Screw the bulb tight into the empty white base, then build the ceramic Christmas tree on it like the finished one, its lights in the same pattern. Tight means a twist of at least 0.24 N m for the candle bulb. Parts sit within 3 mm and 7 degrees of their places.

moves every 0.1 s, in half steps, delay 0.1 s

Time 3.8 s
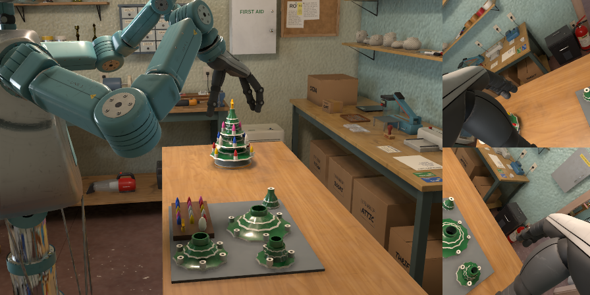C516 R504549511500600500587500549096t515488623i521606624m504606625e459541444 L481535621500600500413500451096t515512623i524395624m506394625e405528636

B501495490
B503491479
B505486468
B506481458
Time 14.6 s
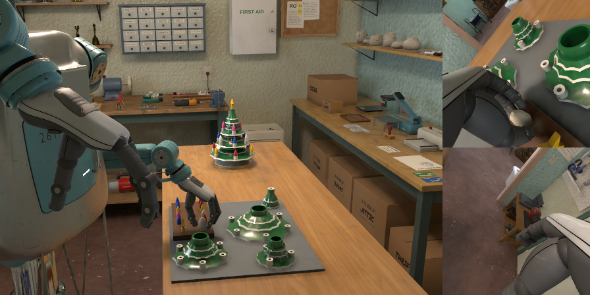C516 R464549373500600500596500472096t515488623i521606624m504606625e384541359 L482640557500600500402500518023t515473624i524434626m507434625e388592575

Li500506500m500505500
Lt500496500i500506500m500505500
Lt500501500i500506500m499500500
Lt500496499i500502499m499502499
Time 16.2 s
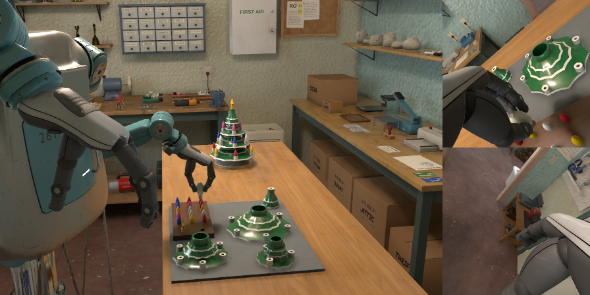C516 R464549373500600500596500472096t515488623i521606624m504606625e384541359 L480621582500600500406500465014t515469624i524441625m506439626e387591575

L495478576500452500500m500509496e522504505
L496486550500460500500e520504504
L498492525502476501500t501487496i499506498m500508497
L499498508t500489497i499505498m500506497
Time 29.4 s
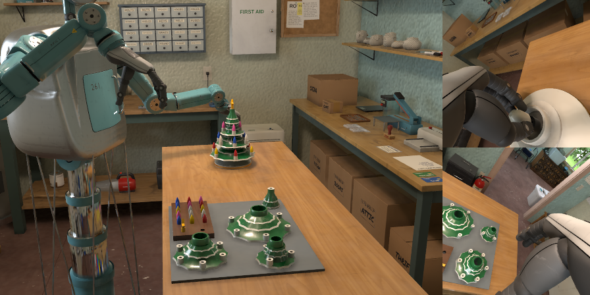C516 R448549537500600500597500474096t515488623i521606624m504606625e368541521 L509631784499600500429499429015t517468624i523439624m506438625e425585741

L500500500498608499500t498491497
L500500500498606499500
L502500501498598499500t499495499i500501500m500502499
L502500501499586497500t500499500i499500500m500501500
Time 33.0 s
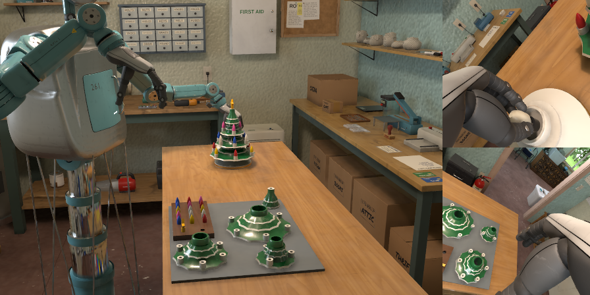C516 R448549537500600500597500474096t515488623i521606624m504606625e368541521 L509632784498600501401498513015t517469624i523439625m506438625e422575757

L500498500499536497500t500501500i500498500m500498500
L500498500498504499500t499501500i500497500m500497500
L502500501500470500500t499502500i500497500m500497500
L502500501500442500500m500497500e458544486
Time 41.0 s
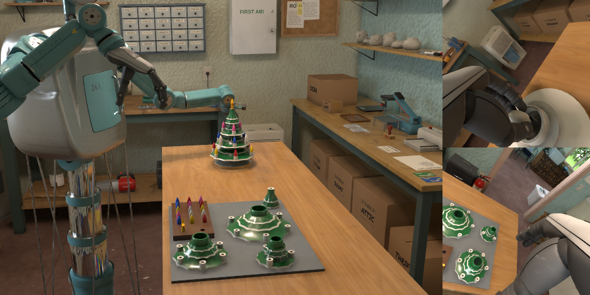C516 R448549537500600500597500474096t515488623i521606624m504606625e368541521 L510632784499600499470499405015t517468623i523439624m506437624e436581735

L499500502498606499500
L499500502500606500500
L499500502501606498500
L499500502499604497500t498490497
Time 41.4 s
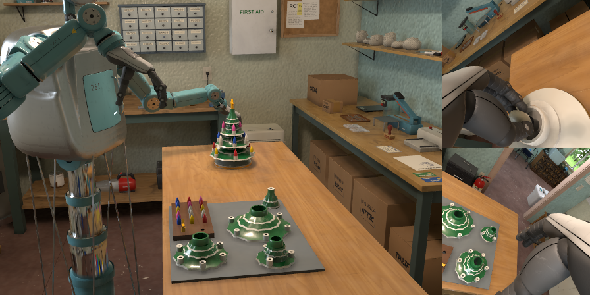C516 R448549537500600500597500474096t515488623i521606624m504606625e368541521 L509632784498600500413498451015t517468624i524440625m507437624e422584746

L502500501498600499500t497491497
L501500503498592499500t499496499i500501500m500502500
L501500503499580497500t500501500i500499500m500499500
L502500501499554497500t500501500
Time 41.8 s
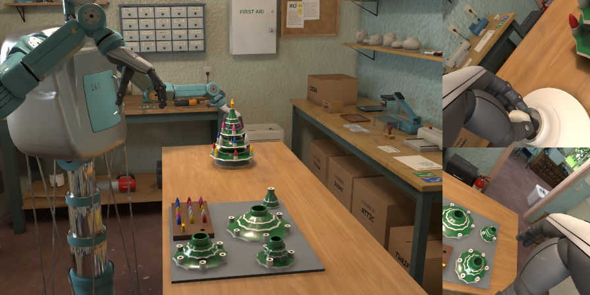C516 R448549537500600500597500474096t515488623i521606624m504606625e368541521 L509632784498600501402498518015t518468624i524439625m507437625e423575757

L503500499499524497500t499502500i500498500m500498500
L502498501500490500500t499502500i500497500m500497500
L502498501500458500500i500497500
L502500501500432500500t499501500e453550483
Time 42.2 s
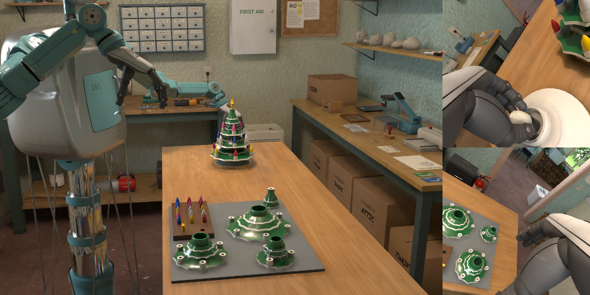C516 R448549537500600500597500474096t515488623i521606624m504606625e368541521 L509632784499600501403499526021t518472624i524437625m507435625e428571758

L501502498500414500500
L502500501500402500500
L502500501501398498500i500498500e502540442
L502500501501396498500t499501500m500499500
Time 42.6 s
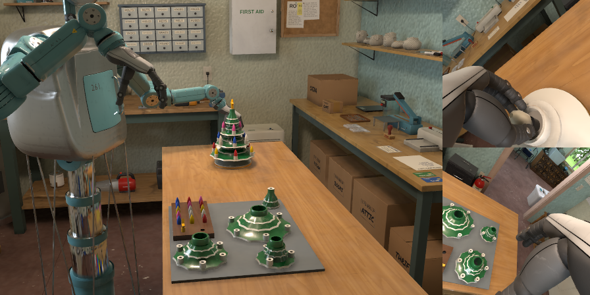C516 R448549537500600500597500474096t515488623i521606624m504606625e368541521 L509632784498600500407499464023t517472624i524435625m507434625e420580753

L502500501500396500500i500498500
L502500501500396500500t499501500i500498501m500499501
L500500500500396500500t499501500
L500500500501404503500t499495500i500503500m500504500
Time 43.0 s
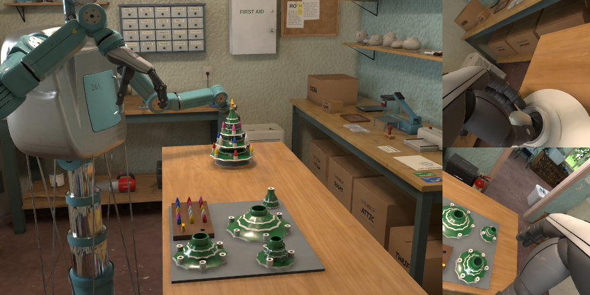C516 R448549537500600500597500474096t515488623i521606624m504606625e368541521 L510632784500600499458499409025t516473624i524433625m507433625e428584739

L500500500501418503500t499495500i500505500m500505500
L499500497501444503500i500505500m500505500
L498498499502474501500t500498499i500500499m500500499
L500500500500508500500t501494498i500501499m500501499
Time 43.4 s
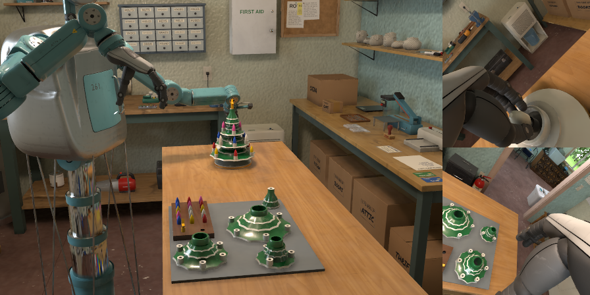C516 R448549537500600500597500474096t515488623i521606624m504606625e368541521 L510632784500600499507499400018t515470625i524437625m507437626e443575733

L500502500500540500500t501490497i499502499m500503498
L500502500500568500500
L500500500500588500500t500490498i499503500m499504499
L499500502500600500500e423534549
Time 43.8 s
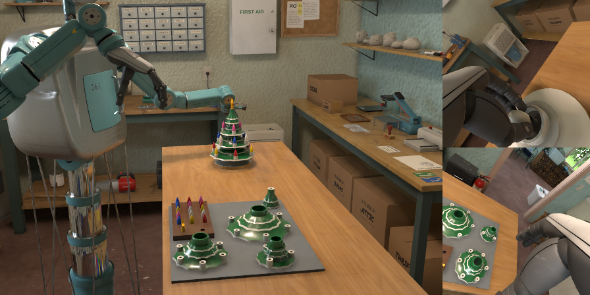C516 R448549537500600500597500474096t515488623i521606624m504606625e368541521 L510632784499600500474499404015t516468624i523438624m507437624e436580734

L499500502500606500500i500503500m500505499
L499500502500606500500t499491497i500503499
L501500503498606499500t498491497
L502502501498604499500
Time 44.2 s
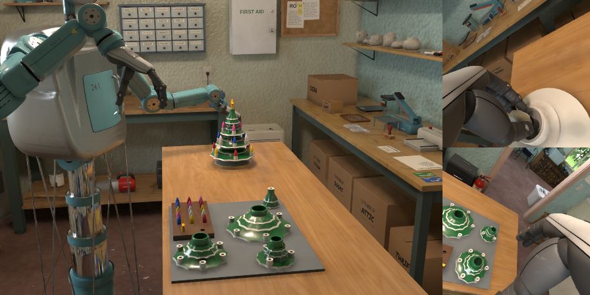C516 R448549537500600500597500474096t515488623i521606624m504606625e368541521 L509632784498600501415499448015t517468624i523439625m506438625e422584745

L500500500498602499500
L499500502498594499500t499494499i500501500m500502500
L502500501499582497500t500499500i500500501m500501500
L502498501499560497500t500501500i500499500m500499500
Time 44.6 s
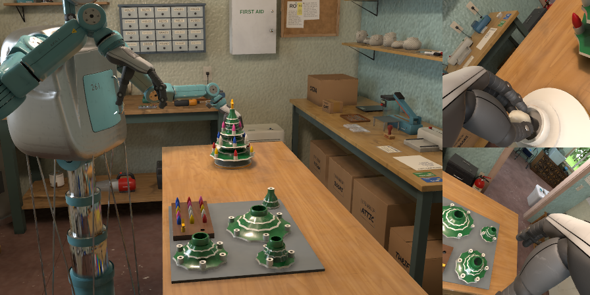C516 R448549537500600500597500474096t515488623i521606624m504606625e368541521 L509632784498600501401498515015t517469624i523439625m506438625e423575757

L502498501499530497500t500501500i500498500m500498500
Lt499502500i500497500m500497500
L500500500500502500500t499502500i500496500m500496500
hold
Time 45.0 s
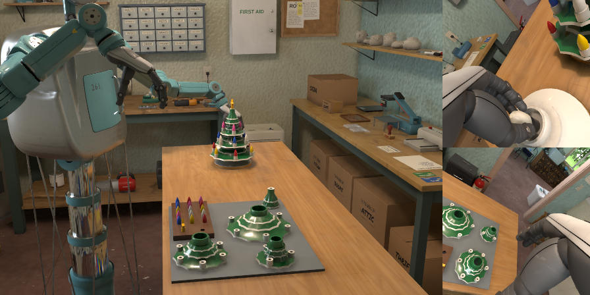C516 R448549537500600500597500474096t515488623i521606624m504606625e368541521 L509632784500600501406500535020t518472624i523437625m506436625e429570758

Li500499500
L502500501500486500500t499501500i500498500m500499500
L499500502500460500500m500499500
L500502500500434500500t499501500e450550484
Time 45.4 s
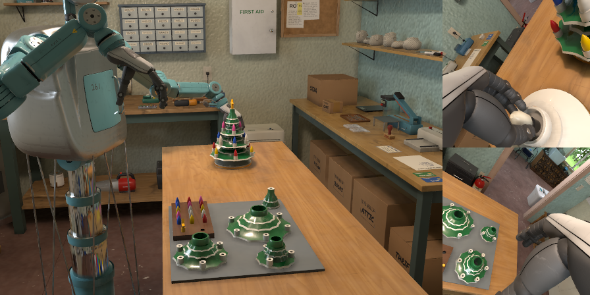C516 R448549537500600500597500474096t515488623i521606624m504606625e368541521 L510632784499600501404499528024t517473624i523435625m506433625e428570758

L501500498500416500500i500499500
L502500501500404500500t499501500e476550456
L502500501500398500500i500499501
L502500501500394500500
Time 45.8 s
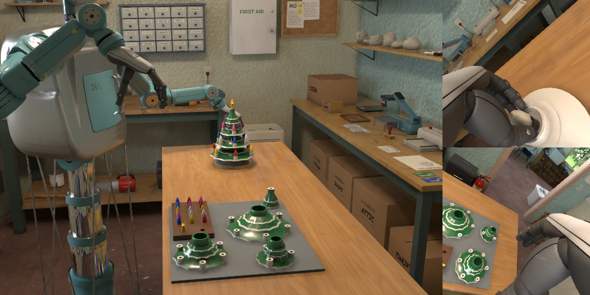C516 R448549537500600500597500474096t515488623i521606624m504606625e368541521 L509633784498600500406499466026t516474624i523433625m506433625e420580753

L501500503500392500500
L501500503500390500500
L500500500502390501500
L501500498502396501500t500496500i500505500m500503501
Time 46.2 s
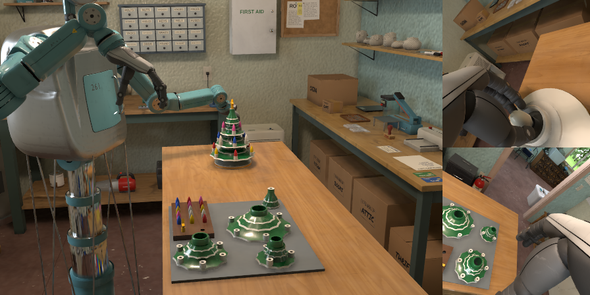C516 R448549537500600500597500474096t515488623i521606624m504606625e368541521 L509632785500600499458499409027t516474624i523432626m506433625e428584739

L501500498501410503500t500495500i500506500m500504501
L500500500501432503500t500495500m500505500
L500498500502464501500t500498499i500502499m500502499
L498500499500496500500t500494499i500503499m500502499
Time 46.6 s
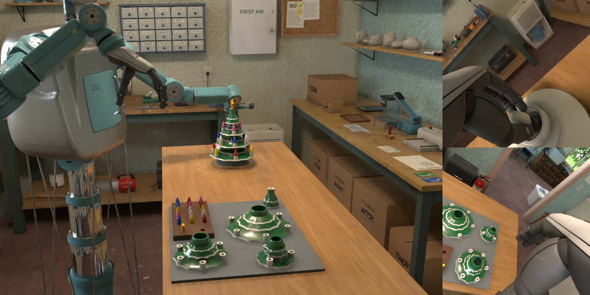C516 R448549537500600500597500474096t515488623i521606624m504606625e368541521 L510632784500600499515499401018t515471625i523438626m506437626e445573733

L498500499500532500500t501490497i500504498m500503498
L500502500499564502500t501489497i500504499m500504498
L500502500499588502500t500489497i499505499m500505498
L500500500500602500500
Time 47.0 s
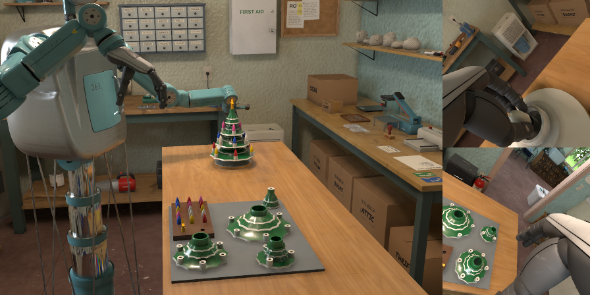C516 R448549537500600500597500474096t515488623i521606624m504606625e368541521 L510632784499600499485499401014t517468624i524440625m506438624e440578733

L499500502500608500500
L498500499500610500500t499490497
L498500499498610499500i500503499
L499500502498608499500
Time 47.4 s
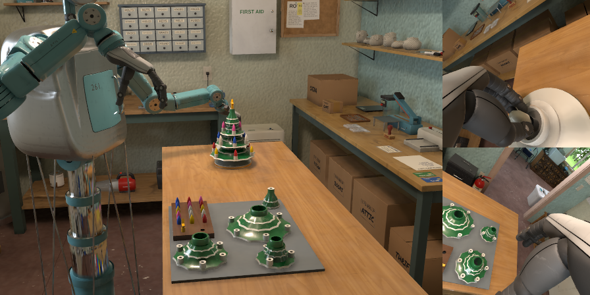C516 R448549537500600500597500474096t515488623i521606624m504606625e368541521 L509632784498600500420499440014t517468624i523441625m507438625e424585742

L499500502498604499500
L499500502499598497500t499492498m500503499
L499500502499588497500t500497500i500501500m500501500
L502500501498574499500t500501500i500499500m500499500
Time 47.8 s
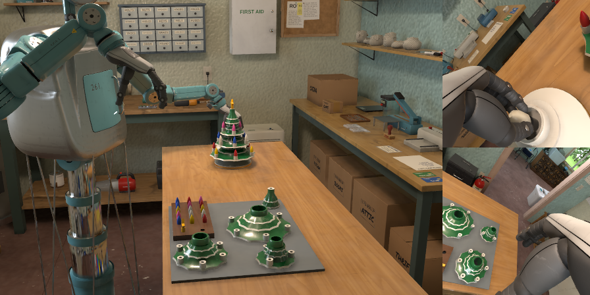C516 R448549537500600500597500474096t515488623i521606624m504606625e368541521 L509633784499600501400499509014t517469624i524441625m507438625e422577755

L502500501498544499500t500501500i500498500
L502500501500512500500t499502500i500498500m500498500
L500500500500474500500i500497500m500497500
L500500500500444500500t499502499i500497500m500497500
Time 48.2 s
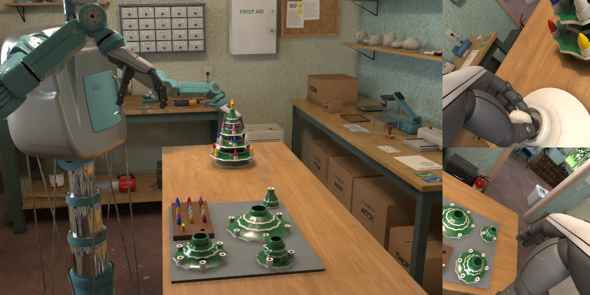C516 R448549537500600500597500474096t515488623i521606624m504606625e368541521 L509633784499600501405499531019t518472625i524439625m507436625e429570758

L500500500500422500500t499502499e451554476
L503498499500410500500i500496500m500498500
L502500501501400498500t499501500i500496500
L502500501501394498500
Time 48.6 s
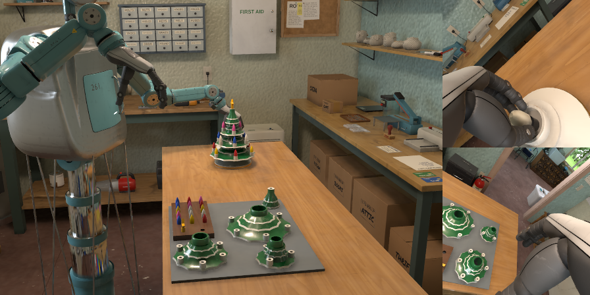C516 R448549537500600500597500474096t515488623i521606624m504606625e368541521 L509632784498600500403498474024t517474624i524435625m507433625e420580753

L502500501500392500500t499500501m500499501
L502500501500390500500
L502500501500390500500
L500500500502392501500t499498500i500501500m500502500
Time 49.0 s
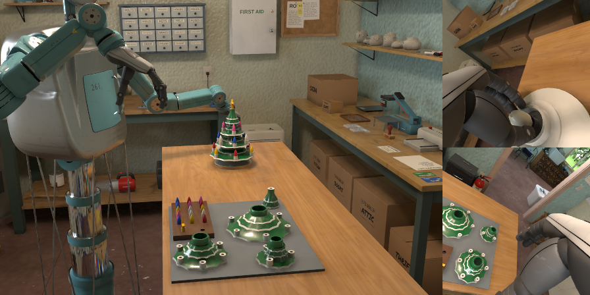C516 R448549537500600500597500474096t515488623i521606624m504606625e368541521 L509633784499600499451499413027t516474625i524433625m507432626e427585740

L500500500501404503500t499494500i500504501m500506500
L501500498501422503500
L500498500502452501500t500496500i500505500
Lt501497499i500501499m500500499
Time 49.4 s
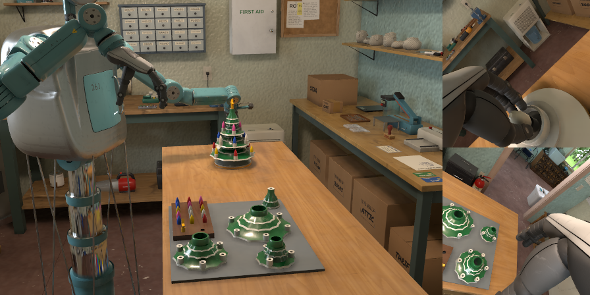C516 R448549537500600500597500474096t515488623i521606624m504606625e368541521 L510632784500600499512499401019t514471625i524436626m507437626e444574733

L500500500500518500500i500502499m500502499
L500500500499550502500t501497499i500501500
L498502499499580502500t500496499
L498502499498598499500t500491498i499502499m500503499
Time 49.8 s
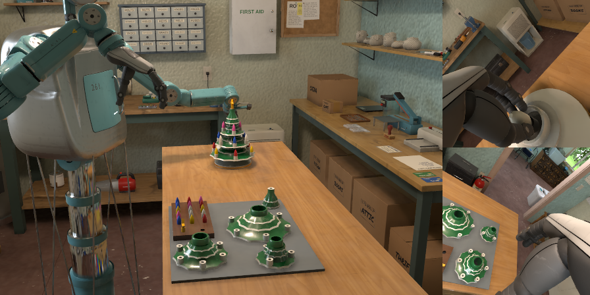C516 R448549537500600500597500474096t515488623i521606624m504606625e368541521 L510632784499600499492499400017t516470625i524438625m507437625e441576733

L498502499498606499500t500487497i499504499m499505498
L500500500500608500500
L500500500501610498500t499488497i499504499
L500500500499610497500t498489497m500505498
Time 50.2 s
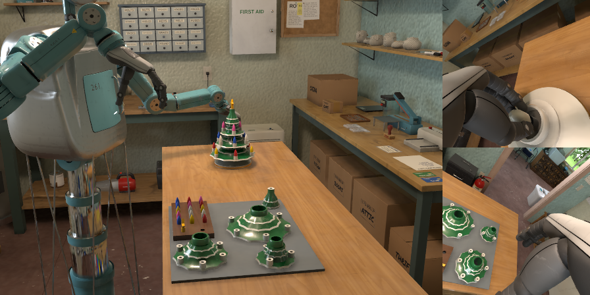C516 R448549537500600500597500474096t515488623i521606624m504606625e368541521 L509633784498600500425499434014t517468624i523439625m506438625e425585741

L500500500498606499500t498490497i500503499
L502500501498602499500t498492497i500502499m500504498
L501500503498592499500t499496499i500501500m500502499
L501498503498580499500t500499500i499500500m500499500
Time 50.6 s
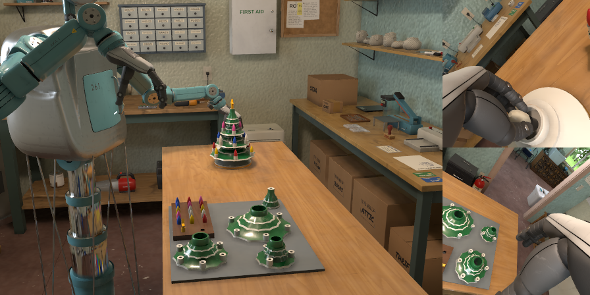C516 R448549537500600500597500474096t515488623i521606624m504606625e368541521 L509633784498600501400498503014t516468624i524440625m506438625e421578755

L502498501499556497500t500501500i500499500
Lt500501500i500498500m500498500
L502500501500488500500t499501500i500497500m500497500
L502498501500456500500t499502499i500496500m500496500
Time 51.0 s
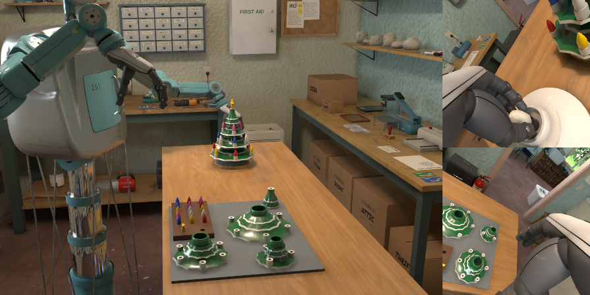C516 R448549537500600500597500474096t515488623i521606624m504606625e368541521 L509633784499600501406499533019t517471625i523438625m506437625e429570758

L501500498500428500500t499503499i500496500e450554480
L501500498498410499500
L502500501498398499500t500502500
L502500501500394500500t499501500i500499500e507540435
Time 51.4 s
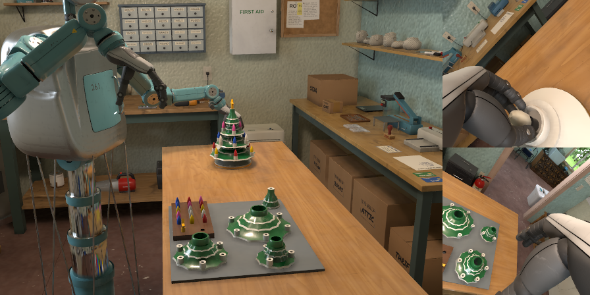C516 R448549537500600500597500474096t515488623i521606624m504606625e368541521 L509633784499600500402499479025t516474624i523434625m506433625e421579754

L502500501500392500500m500499500
L502500501502392501500i500499500
L501500503502392501500
L500500500502392501500
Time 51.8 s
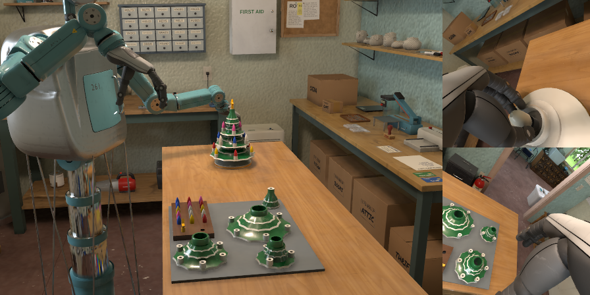C516 R448549537500600500597500474096t515488623i521606624m504606625e368541521 L510633784499600499445499416027t516474624i523433625m506432625e426585740

L500500500502400501500t499496500i500504500m501504500
L500500500501414503500
L500500500499440502500m500504500
L500498500500472500500t500500501i500503500m500504500
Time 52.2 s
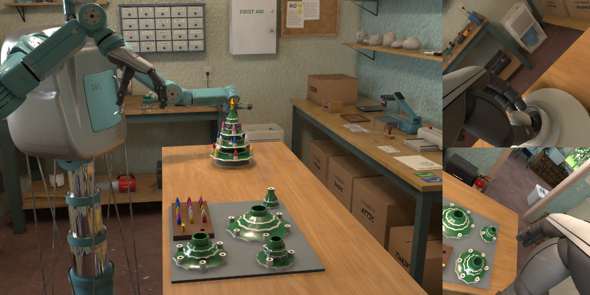C516 R448549537500600500597500474096t515488623i521606624m504606625e368541521 L510633784500600499510499400021t515472624i523436625m507435625e443575732

L498500499t501498500i501500500m499500500
Lt501494498i500501499m500501499
Lt501489497i499503499m500503498
Li499503499
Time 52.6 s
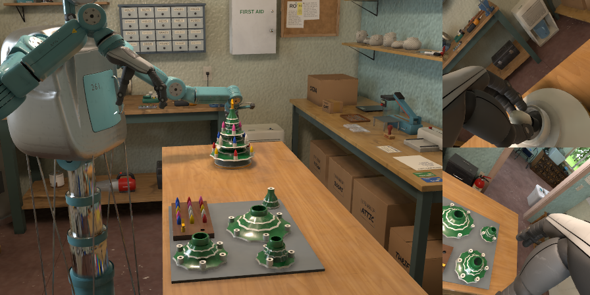C516 R448549537500600500597500474096t515488623i521606624m504606625e368541521 L509633784500600499517499401018t515470624i524438624m506437624e447571732

L502500501500504500500t501491498i500503500m500504499
L501500503500528500500t501491498
L501500503500556500500i500503499m500504499
L500500500500582500500t500490497m500504499
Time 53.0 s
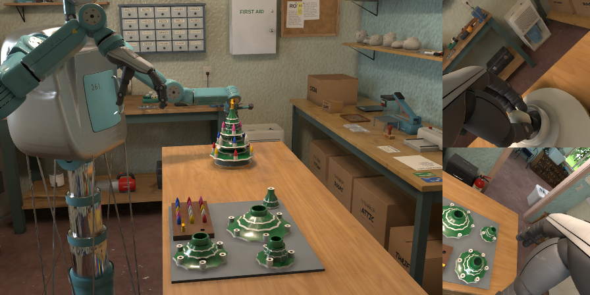C516 R448549537500600500597500474096t515488623i521606624m504606625e368541521 L510633784499600499503499400015t516469624i524439625m506438624e444573732

L500500500500598500500
L500500500500606500500e419536549
L502500501500608500500
L502500501501608498500
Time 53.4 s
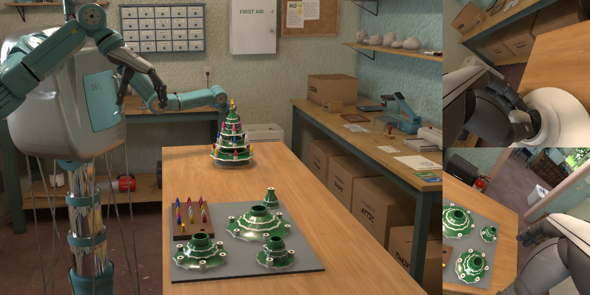C516 R448549537500600500597500474096t515488623i521606624m504606625e368541521 L509633784498600500438499422015t516469624i524439624m506438624e428585737

L500500500499606497500
L500500500498604499500
L500500500498602499500t499492498m500503499
L500500500499590497500t500497500i500501500m500501500
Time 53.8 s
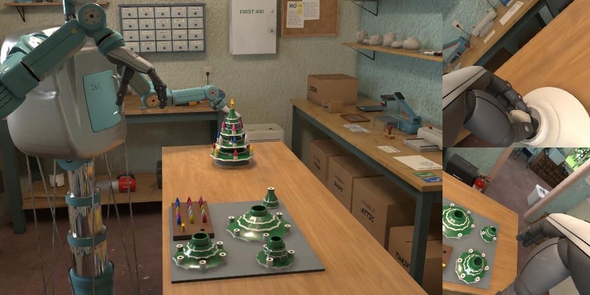C516 R448549537500600500597500474096t515488623i521606624m504606625e368541521 L509633784498600501401498486015t516469624i524440624m506438624e420581752

L502498501499574497500t500501500i500499500m500499500
L502498501498546499500t499501500
L502498501499516497500t498499500i500500499m500501500
L500500500501486494500t499499499i500499500m500499500
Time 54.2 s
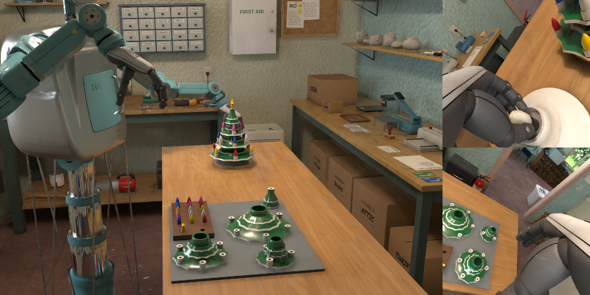C516 R448549537500600500597500474096t515488623i521606624m504606625e368541521 L509633784500600501405499530018t517471624i524439624m506438624e428571757

L498500499501462487500t499501499i500497500m500497500
L496498498503442479500t499503499i500495501m500495500e426566476
L496496498502430475500t499504500
L494494499504424471500e447572428
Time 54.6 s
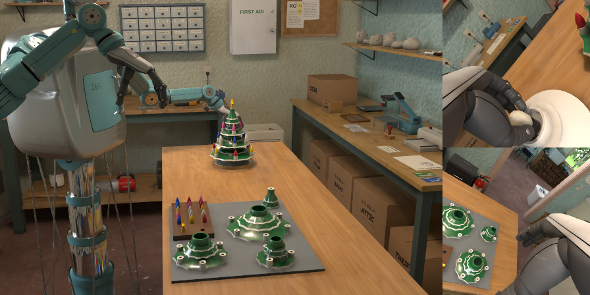C516 R448549537500600500597500474096t515488623i521606624m504606625e368541521 L509633784510599504400510500023t516473624i524435624m506434625e418579755

L495494498504426471500i500498500m500497500
L496496498502436475500i500497500
L499498497502448481500i500497501
L499500497502470490500m500499501
